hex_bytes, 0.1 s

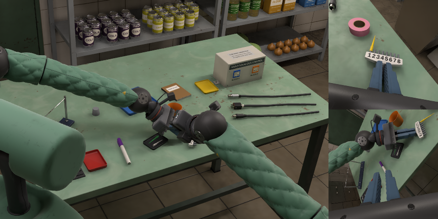R 81 922 1229, -39 57 72, 80 60 -4, 11. L 127 1105 1428, 80 59 -14, -17 0 -99, 6. Camera 1128, 3 57 82, 100 -5 0

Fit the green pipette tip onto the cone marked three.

8017DC8B0711819826E8B8967EB73A7E980180FFFF
